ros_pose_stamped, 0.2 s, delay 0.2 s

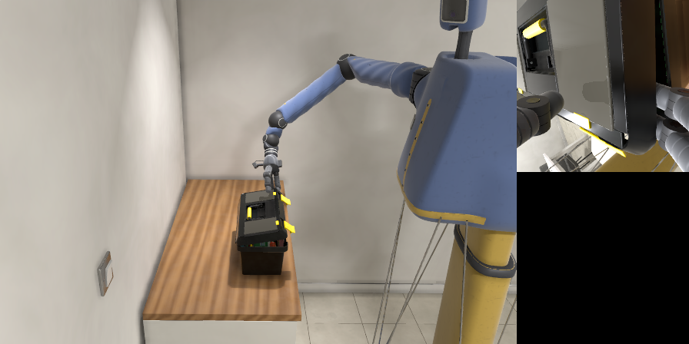R 650 -323 208, -10 74 -66, -19 -67 -72, 73, tips 0 -49 177, 15 47 178, -15 47 178. Base. Camera 475 1442 1061, 12 -91 -39, -99 -14 1
pose: {position: {x: 0.6503, y: -0.3228, z: 0.2085}, orientation: {x: -0.909, y: 0.065, z: 0.084, w: 0.402}}
gripper: {position: 0.0735}
thumb: {thumb_x: 0.0000, thumb_y: -0.0491, thumb_z: 0.1766}
index: {index_x: 0.0152, index_y: 0.0470, index_z: 0.1779}
middle: {middle_x: -0.0152, middle_y: 0.0468, middle_z: 0.1778}
base: {forward: 0.0000, left: 0.0000, turn_left: 0.000}

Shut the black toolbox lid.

pose: {position: {x: 0.6460, y: -0.3340, z: 0.2048}, orientation: {x: -0.914, y: 0.006, z: 0.063, w: 0.401}}
gripper: {position: 0.0731}
thumb: {thumb_x: 0.0000, thumb_y: -0.0494, thumb_z: 0.1767}
index: {index_x: 0.0152, index_y: 0.0474, index_z: 0.1781}
middle: {middle_x: -0.0152, middle_y: 0.0456, middle_z: 0.1775}
